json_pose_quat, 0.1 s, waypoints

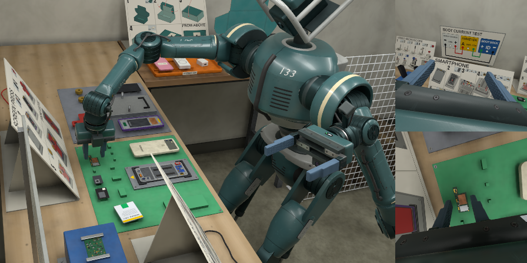R 569 -254 29, -5 -23 -97, -97 23 0, 40. L 432 383 356, 99 -3 -11, -4 -99 -13, 110. Base. Camera 1058 868 862, -53 -67 -51, -82 57 10
{"right": {"position": [0.569, -0.254, 0.029], "rotation": [0.093, 0.614, -0.780, 0.075], "gripper": 0.040}, "left": {"position": [0.432, 0.383, 0.356], "rotation": [0.036, -0.741, 0.060, -0.668], "gripper": 0.110}, "base": [0.000, 0.000, 0.000]}

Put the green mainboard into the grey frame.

{"right": {"position": [0.569, -0.253, 0.016], "rotation": [0.093, 0.617, -0.778, 0.079]}, "base": [0.000, 0.000, -0.001]}
